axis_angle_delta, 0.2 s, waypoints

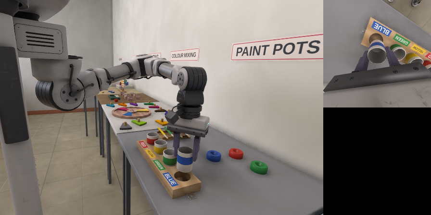R 487 -301 876, 0 0 -100, -36 93 0, 47. Base. Camera 97 -594 1130, 67 70 -23, 73 -68 5

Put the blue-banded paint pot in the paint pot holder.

position: -0.8 -0.3 -0.8; rotation: 0.49 -0.85 0.19 0.1; gripper: 4.5
base: 0.0 0.0 0.0
